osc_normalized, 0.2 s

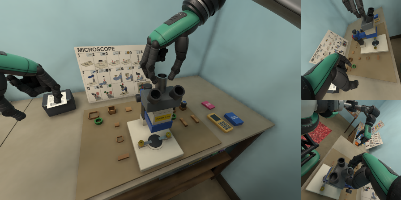R 432 -124 314, 4 0 -100, -3 100 0, 32, tips 15 24 124, 24 70 125, 6 70 126, -10 40 65, -22 40 57. L 430 162 262, 0 1 -100, -66 75 0, 34, tips 15 -13 124, 15 -80 126, 6 -44 74, -10 -40 66, -21 -39 59. Base. Head -14 26. Camera 183 -23 439, 76 -22 -61, -24 -97 5

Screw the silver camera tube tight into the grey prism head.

[0.004, 0.006, 0.003, -0.019, -0.001, 0.633, 0.33, 0.000, 0.000, 0.000, 0.000, 0.000, 0.000, 0.000, 0.000, 0.000, 0.000, 0.000, 0.000, 0.000, 0.000, 0.000, 0.000, 0.000, 0.000, 0.000, 0.000, 0.000, 0.29, 0.000, 0.000, 0.000, 0.000, 0.000, 0.000, 0.000, 0.000, 0.000, 0.000, 0.000, 0.000, 0.000, 0.000, 0.000, 0.000, 0.000, 0.000, 0.000, 0.000]
